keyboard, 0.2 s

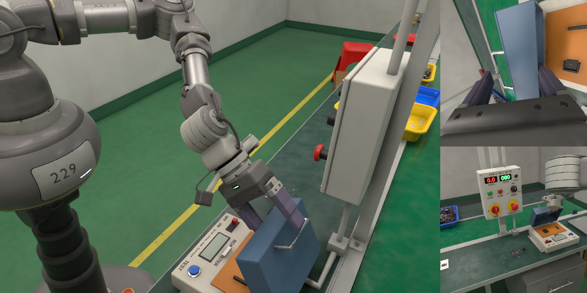R 109 466 445, 61 68 -40, -57 73 38, 80. Camera 661, 0 55 84, 100 0 0

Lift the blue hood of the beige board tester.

> d23 r9 s15 l1 x1
